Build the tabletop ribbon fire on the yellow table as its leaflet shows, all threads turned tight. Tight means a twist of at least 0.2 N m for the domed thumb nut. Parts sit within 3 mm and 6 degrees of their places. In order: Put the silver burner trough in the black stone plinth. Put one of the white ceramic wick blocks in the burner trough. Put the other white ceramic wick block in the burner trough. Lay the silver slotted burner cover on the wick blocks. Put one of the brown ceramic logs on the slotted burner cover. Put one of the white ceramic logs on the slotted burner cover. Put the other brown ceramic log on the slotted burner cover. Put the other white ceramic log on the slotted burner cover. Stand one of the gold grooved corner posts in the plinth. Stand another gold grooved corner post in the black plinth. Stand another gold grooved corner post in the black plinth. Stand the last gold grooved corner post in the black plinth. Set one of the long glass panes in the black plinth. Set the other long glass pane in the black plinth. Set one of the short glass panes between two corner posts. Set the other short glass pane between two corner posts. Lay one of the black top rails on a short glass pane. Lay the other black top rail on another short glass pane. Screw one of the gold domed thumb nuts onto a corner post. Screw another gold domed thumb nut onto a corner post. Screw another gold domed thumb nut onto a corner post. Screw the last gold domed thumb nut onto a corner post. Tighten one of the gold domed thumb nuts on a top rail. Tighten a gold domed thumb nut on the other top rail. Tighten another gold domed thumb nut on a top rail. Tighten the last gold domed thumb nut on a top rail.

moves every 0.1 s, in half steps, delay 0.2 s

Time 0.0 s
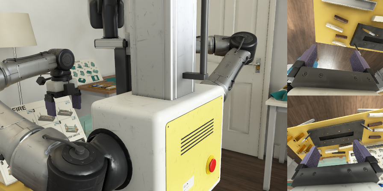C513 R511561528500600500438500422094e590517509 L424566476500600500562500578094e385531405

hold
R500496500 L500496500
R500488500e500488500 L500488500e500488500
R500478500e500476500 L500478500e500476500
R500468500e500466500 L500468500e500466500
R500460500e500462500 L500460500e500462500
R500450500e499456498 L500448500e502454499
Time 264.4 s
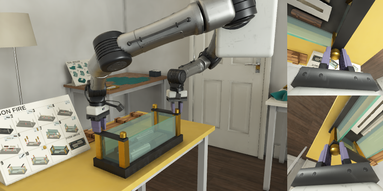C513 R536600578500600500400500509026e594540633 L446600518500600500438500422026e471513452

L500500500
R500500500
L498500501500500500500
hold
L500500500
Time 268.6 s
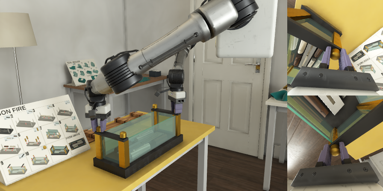C513 R536600577500600500474500597027e561512643 L446600518500600500405500530025e477529447

R501500497500618500500 L502502499501620502500
R501500497500620500500 L500502500500620500500
R501500497500622500500e526522500 L500502500500620500500
R501500497500622500500 L500502500500618500500e491482504
R499500498500620500500 L500502500500618500500
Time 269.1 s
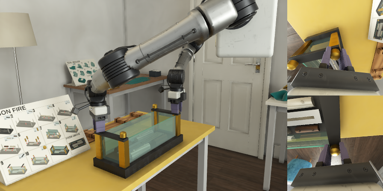C513 R536600578500600500572500570027e570519643 L446600518500600500481500598025e475524448

R499500498500620500500 L502502499500620500500
R499500498500620500500 L500502500500620500500e493484505
R499500498500620500500 L500502500500620500500
R499500498500620500500 L500502500500620500500
R499500498500620500500 L502502499500620500500e495488504
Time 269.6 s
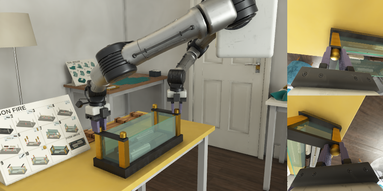C513 R536600578500600500590500456027e577525642 L446600518500600500586500552025e473520449

R499500498500620500500 L502502499500618500500
R499500498500620500500e518518492 L502502499500618500500
R499500498500620500500 L502502499500620500500
R499500498500618500500 L502502499500620500500e496488506
R499500498500620500500 L502502499500620500500
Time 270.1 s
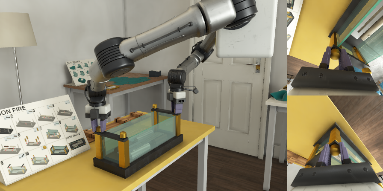C513 R536601578500600500511500401027e584530640 L446600518500600500590500456025e472517450

R499500498500620500500 L502502499500618500500
R499500498500620500500 L502502499500620500500e496490506
R501500497500620500500e521522487 L500502500500622500500
R501500497500620500500 L500500500500622500500
R499500498500622500500 L500500500500622500500
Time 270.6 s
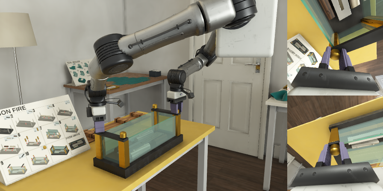C513 R536601577500600500416500446027e590536636 L446600518500600500501500400027e471514452

R499500498500614500500 L500500500501614502500e497490503
R501502502500572500500 L499500503501572502500
R501502502 L499500503500526500500
hold
L501500502500502500500
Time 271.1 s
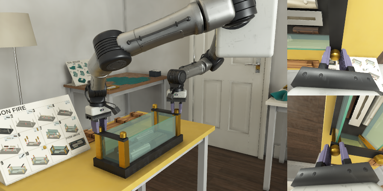C513 R536600577500600500404500529026e595541632 L446601518500600500424500435026e471513452

hold
L501500502500500500511
hold
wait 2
L500500500
hold
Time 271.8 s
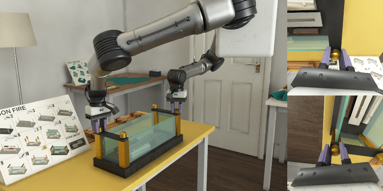C513 R536600577500600500404500529026e595541632 L446601518500600500424500435035e471513453

L500500500500492500500
L500500500500452500500
L500500500500408500500
L502500499500386500500e501508497
L500500500500382500500
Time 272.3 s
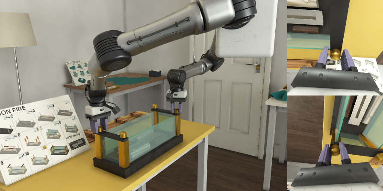C513 R536600577500600500404500529026e595541632 L446601518500600500442500419037e471514452

L500500500500380500500e501506497
L500500500500380500500
L500500500500382500500
L502502499500390500463e503506497
L502502499500430500500
